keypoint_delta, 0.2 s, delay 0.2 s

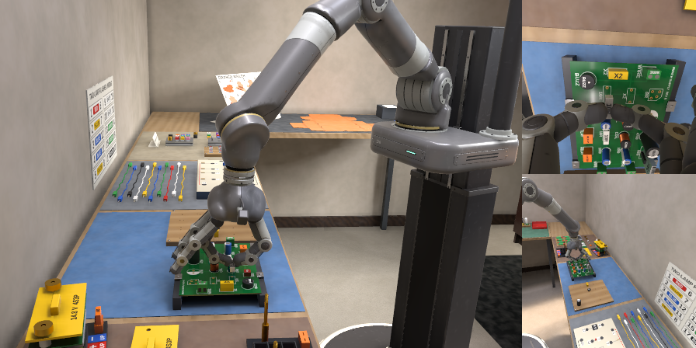R -44 462 905, -5 100 0, -99 -5 -11, 3, tips 0 -14 158, 30 111 168, 0 12 161, -30 111 168. Base. Camera 518, 1 29 96, 100 -3 0

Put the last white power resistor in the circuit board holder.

R500506500495500499504501500t500503499i500500500m500496498r500500500
